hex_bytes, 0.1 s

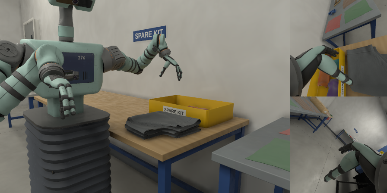R -199 128 519, 17 95 -26, 51 -31 -80, 81, tips 13 -10 103, 18 89 104, 3 89 105. L 132 77 1124, -18 98 -3, -96 -17 24, 81, tips 13 11 103, 18 -89 104, 3 -89 105. Base. Camera 349, 0 16 99, 100 0 0

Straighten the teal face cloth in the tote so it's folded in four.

done
